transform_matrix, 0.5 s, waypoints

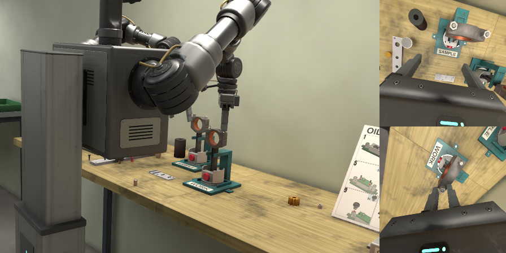R 508 1 1088, 0 0 -100, 64 77 0, 22. L 545 299 1074, 26 1 -97, 9 -100 2, 99. Base. Camera -503 -1024 1343, 63 76 -18, 77 -63 6
right matrix: -0.767 0.642 -0.001 0.508 0.642 0.767 -0.002 0.001 0.000 -0.002 -1.000 1.088; gripper: 0.022
left matrix: 0.962 0.087 0.257 0.545 0.089 -0.996 0.005 0.299 0.257 0.018 -0.966 1.074; gripper: 0.099
base: 0.000 0.000 0.000

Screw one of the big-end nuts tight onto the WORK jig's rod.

right matrix: -0.765 0.645 -0.001 0.507 0.645 0.765 -0.002 0.001 -0.001 -0.003 -1.000 1.088; gripper: 0.009
